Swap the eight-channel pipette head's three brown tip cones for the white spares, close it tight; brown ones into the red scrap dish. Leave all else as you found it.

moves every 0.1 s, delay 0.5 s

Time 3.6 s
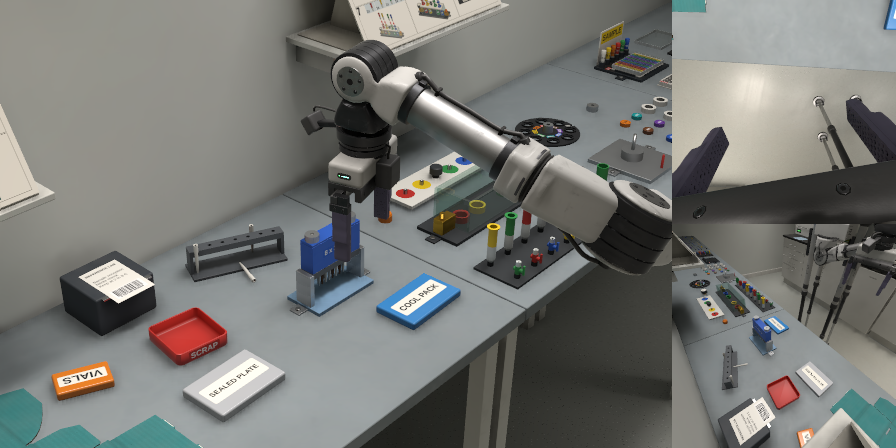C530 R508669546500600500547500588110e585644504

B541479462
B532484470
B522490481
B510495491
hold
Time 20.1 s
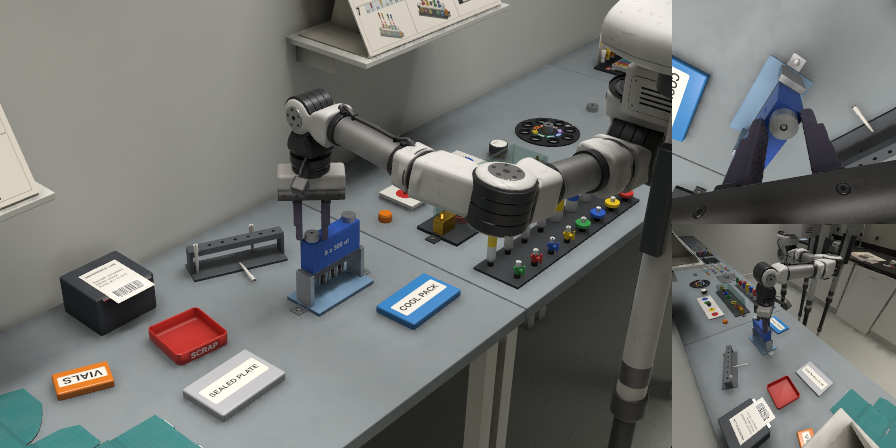C530 R491720623500600500400500507032e559668564

R500500500500562500500
R500500499500562500500e500502500
R500501500500563500500
R500500500500563500500e500501500
R500500500500562500500
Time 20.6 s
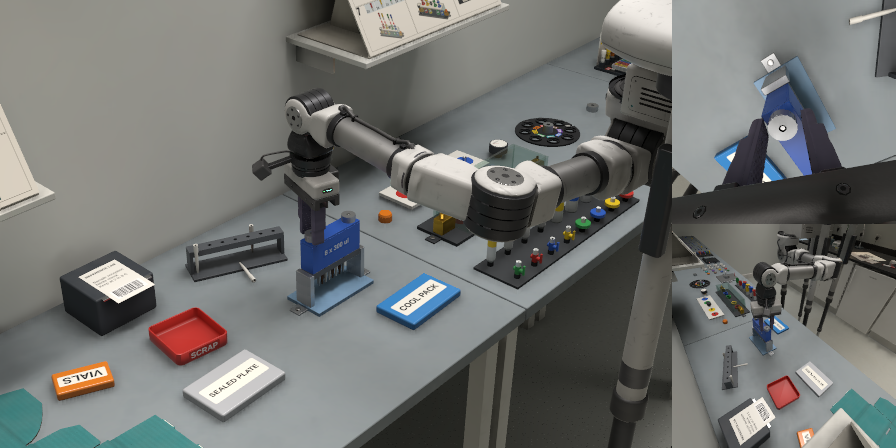C530 R491720623500600500461500592032e558670564

R500500500499562500500
R500501500499562500500e499502501
R499500500500563501500
R500499500500562500500e501501499
R500500500500562500500
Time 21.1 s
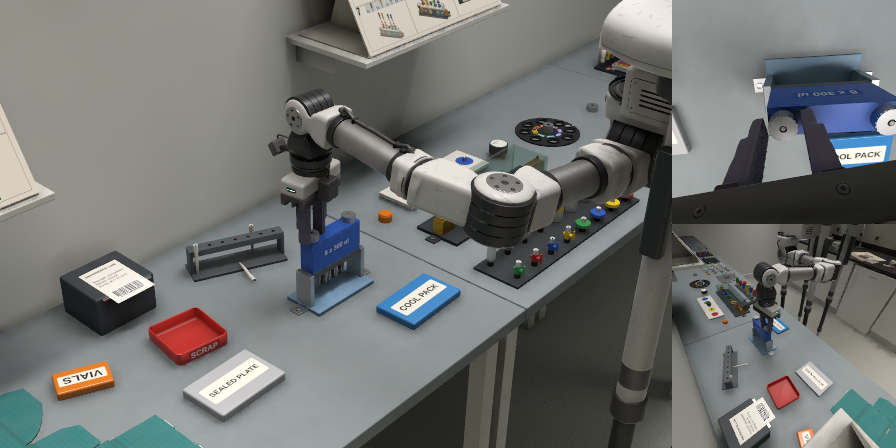C530 R491720623500600501565499576032e558672564

R500500500500562500500e500501500
R500501500500563500500
R500500499500563500500e501500499
R500500500500562500500
R500500500500562500487e500500500
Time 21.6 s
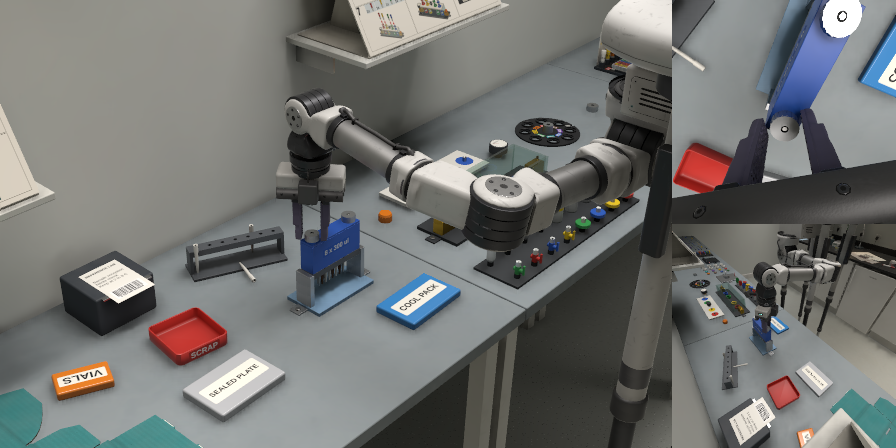C530 R491720623500600500598500478032e558673564

R500500500500562500500
R500500500500554501500e501500499
R500500500500514501500
R500500501500469500500
R500500501500443500500e498498502
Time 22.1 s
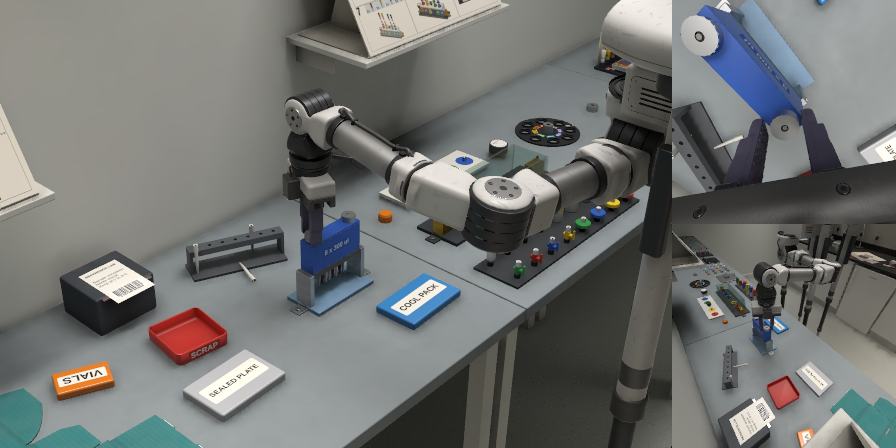C530 R491720623500600500525500403032e558674564

R500500501500438500493
R500500501500438500504e499496501
R500500501500438500500
R500500501501437500500e500497500
R500500501501437500500
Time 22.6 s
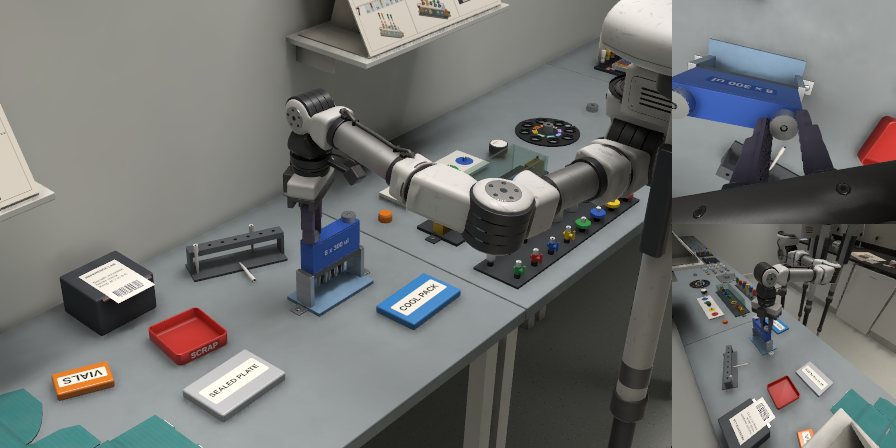C530 R491720623500600500479500402024e558675564

R500500501501437500500e500497500
R500500501500438500500
R500500501500438500500e501494500
R500500501500438500500
R500500501500437500500
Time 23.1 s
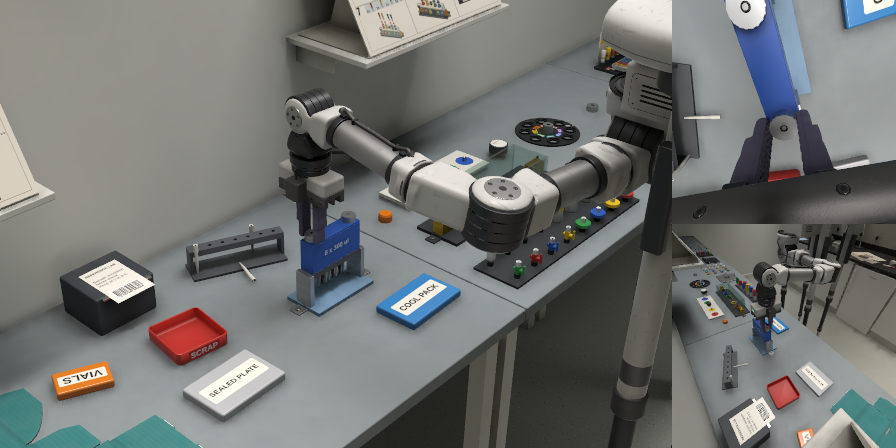C530 R491720623500600500577500437024e558674564

R500500501500437500500e501497499
R500500501501438501500
R500500501501438501500e501495499
R500500501500438500500
R500500501500438500500e500494501
